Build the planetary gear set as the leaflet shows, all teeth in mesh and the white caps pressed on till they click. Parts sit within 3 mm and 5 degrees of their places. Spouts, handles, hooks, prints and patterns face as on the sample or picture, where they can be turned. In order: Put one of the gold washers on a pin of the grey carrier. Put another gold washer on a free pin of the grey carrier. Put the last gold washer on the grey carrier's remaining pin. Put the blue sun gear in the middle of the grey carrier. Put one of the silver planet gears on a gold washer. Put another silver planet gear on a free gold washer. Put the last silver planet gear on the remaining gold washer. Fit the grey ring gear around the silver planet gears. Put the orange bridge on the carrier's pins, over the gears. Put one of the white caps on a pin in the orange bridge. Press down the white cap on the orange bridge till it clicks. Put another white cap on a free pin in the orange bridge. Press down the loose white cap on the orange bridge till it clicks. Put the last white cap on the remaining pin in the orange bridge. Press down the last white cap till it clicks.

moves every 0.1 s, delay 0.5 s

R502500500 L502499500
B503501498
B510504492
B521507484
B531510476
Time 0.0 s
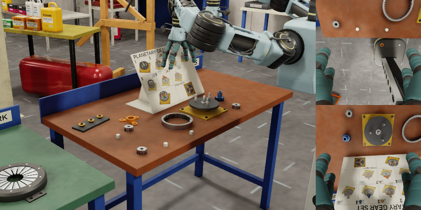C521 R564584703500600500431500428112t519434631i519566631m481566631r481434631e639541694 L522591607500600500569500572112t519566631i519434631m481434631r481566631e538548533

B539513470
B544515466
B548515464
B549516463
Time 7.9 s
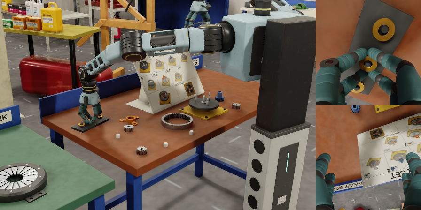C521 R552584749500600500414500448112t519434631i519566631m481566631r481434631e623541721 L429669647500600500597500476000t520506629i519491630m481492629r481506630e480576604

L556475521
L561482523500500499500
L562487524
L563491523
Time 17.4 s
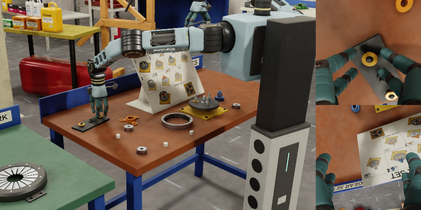C521 R552584749500600500414500448112t519434631i519566631m481566631r481434631e623541721 L436667659500600500544500410031t519524631i519477631m481476631r481523631e480574607

Lt500496500i500505500m500504500r500495500
Lt500496500i500505500m500504500r500494499
Lt500496500i500505500m500504500
Lt500496500i500500501m500504500r500494499
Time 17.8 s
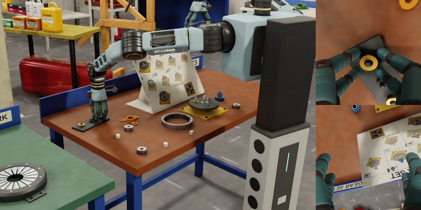C521 R552584749500600500414500448112t519434631i519566631m481566631r481434631e623541721 L436669658500600500544500410022t519519631i519482631m481480631r481520631e481576608

Lt500496501i500499500m500504501r500495500
Lt500501500m500504500r500496500
Lt500501500m500504500r500496500
Lm500505500r500495500
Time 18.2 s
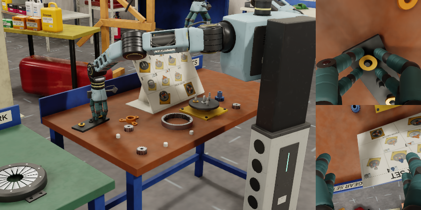C521 R552584749500600500414500448112t519434631i519566631m481566631r481434631e623541721 L436669659500600500545500410012t519514631i519487631m481484631r481518631e481576608

Lr500495500
Lm500505500
Lm500505500r500494500
hold
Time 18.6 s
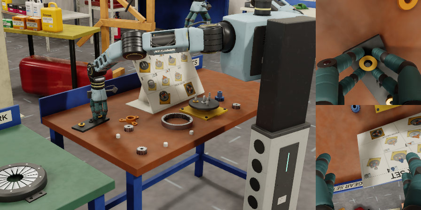C521 R552584749500600500414500448112t519434631i519566631m481566631r481434631e623541721 L436669659500600500544500410011t519513631i519486631m481489631r481512631e481576608

Lt500499500i500501500m500502499r500497499
Lt500496499i500506498m500506497r500492497
Lt500492497i500511496m500511494r500488494
Lt500491496i500513494m500513493r500486493
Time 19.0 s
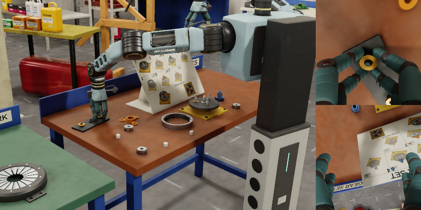C521 R552584749500600500414500448112t519434631i519566631m481566631r481434631e623541721 L436669658500600500545500410012t519514631i519486631m481492632r481511632e481576608

Li500511495m500512494r500488494
Li500511495m500512494r500487494
Li500510496
hold
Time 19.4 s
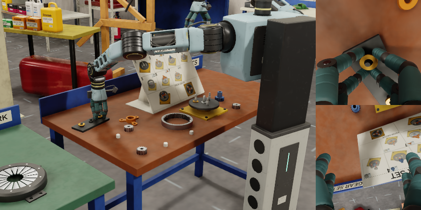C521 R552584749500600500414500448112t519434631i519566631m481566631r481434631e623541721 L436669659500600500545500410008t519512631i519488631m481495631r481508631e481576608

hold
L502489499
L505478500
L519467502500501500500
